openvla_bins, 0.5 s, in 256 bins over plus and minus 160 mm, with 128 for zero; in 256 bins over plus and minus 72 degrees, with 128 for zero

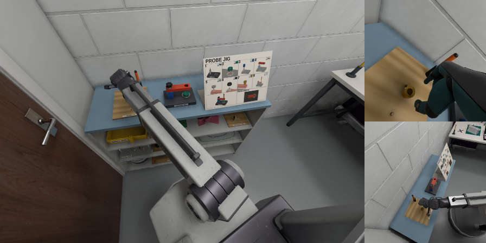R -302 -163 874, 2 59 81, -11 -80 59, 24, tips 15 18 122, 15 78 123, 6 36 86, -8 31 78, -18 32 70. Camera 690, 0 -59 -81

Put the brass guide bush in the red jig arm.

116 135 135 127 124 125 65 128 128 128 128 128 128 128 128 128 128 128 128 128 128 128
